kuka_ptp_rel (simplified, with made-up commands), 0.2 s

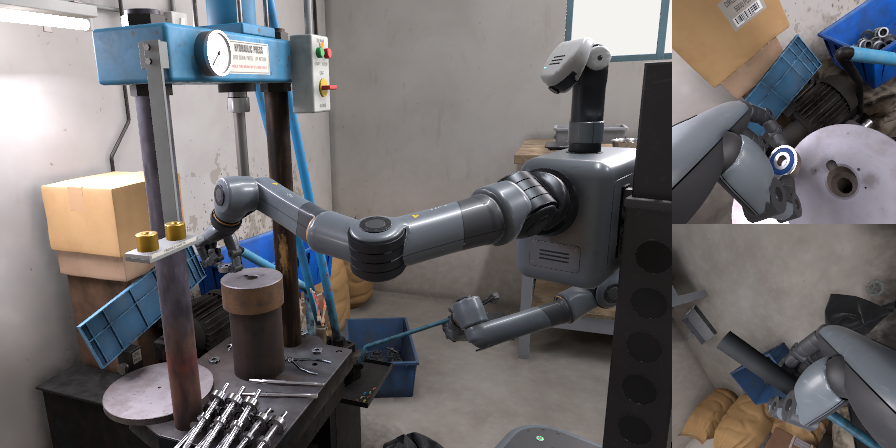R joints -5 10 -53 89 -51 -90 -90, 431 -154 513, 79 -61 0, -12 -16 -98, 18, tips 17 30 123, 25 64 124, 6 64 124, -14 64 121. L joints 40 73 -27 83 74 -65 21, 663 467 776, -2 -13 -99, -99 -11 4, 18, tips 17 -22 108, 26 -69 109, 6 -45 64, -13 -42 57. Torso joints 407. Base. Camera -315 1150 1168, 66 -71 -24, -74 -67 -4

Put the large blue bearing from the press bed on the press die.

R: GRIP(17.9)
L: PTP_REL {A1 -0.36, A2 0.05, A3 0.06, A4 0.37, A5 -0.12, A6 0.17, A7 0.25}
L: GRIP(2.8)
